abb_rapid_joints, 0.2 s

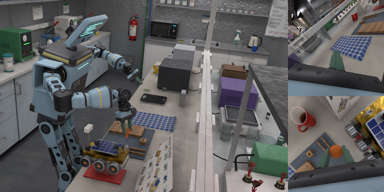R joints 98 56 -82 92 77 -87 63, 539 -374 188, 20 -8 -98, -46 -89 -2, 38. L joints 105 96 -112 115 164 -18 49, 447 386 212, 73 -61 -31, -63 -43 -64, 0. Torso joints 500. Base. Camera 843 -1728 953, -16 92 -37, 98 20 9
T_ROB_R: MoveAbsJ [97.5,56.0,-82.4,92.0,77.0,-87.3,62.9], vmax, fine, tool0;
T_ROB_R: g_MoveTo 37.9;
T_ROB_L: MoveAbsJ [105.3,96.4,-112.4,115.4,163.9,-18.5,49.0], vmax, fine, tool0;
T_ROB_L: g_MoveTo 0.0;
Set_torso [500.0];
Set_base [0.0,0.0,0.0];

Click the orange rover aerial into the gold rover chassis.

T_ROB_R: MoveAbsJ [99.5,56.1,-80.7,83.6,78.4,-91.4,62.9], vmax, fine, tool0;
T_ROB_R: g_MoveTo 28.0;
T_ROB_L: g_MoveTo 0.1;
